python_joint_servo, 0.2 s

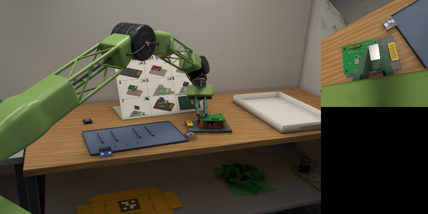R joints 4 64 52 152 -98 142, 1001 -180 880, -54 -43 -72, -62 78 0, 24. Torso joints 580. Base. Camera -244 -797 1402, 78 52 -33, 56 -83 2
arm.servo_j([0.070, 1.122, 0.911, 2.647, -1.709, 2.480])
arm.gripper.move(0.024)
torso.move(0.580)
base.move(0.000, 0.000, 0.000)

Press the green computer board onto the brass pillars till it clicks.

arm.servo_j([0.070, 1.121, 0.913, 2.648, -1.708, 2.481])
arm.gripper.move(0.050)
